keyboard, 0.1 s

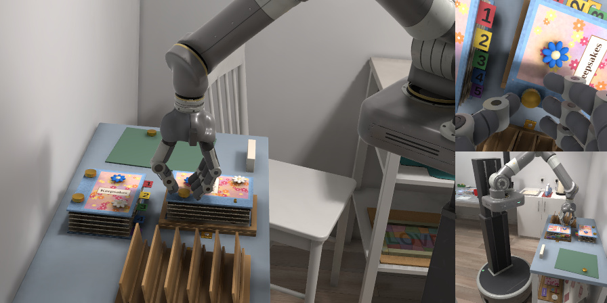R -34 764 1360, 0 100 0, 98 0 22, 26, tips 0 -25 176, 30 23 178, 0 24 178, -30 23 178. Base. Camera 866, 3 45 89, 100 -7 0

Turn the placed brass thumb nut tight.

> r1 q13
